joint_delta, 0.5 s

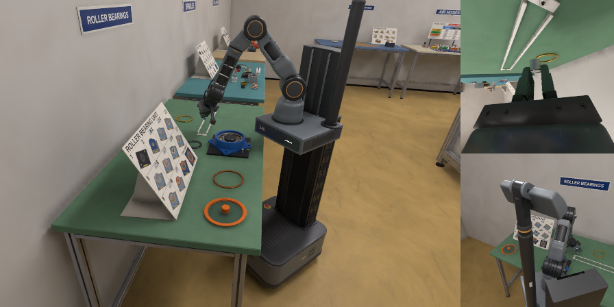R joints 39 33 125 -92 33 -36, 324 -348 111, -8 -64 -77, 99 -13 0, 17. Torso joints 585. Base. Camera 1133 857 677, -56 -67 -49, -78 62 5

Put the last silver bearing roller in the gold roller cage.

R414485529746604544491 B500500500
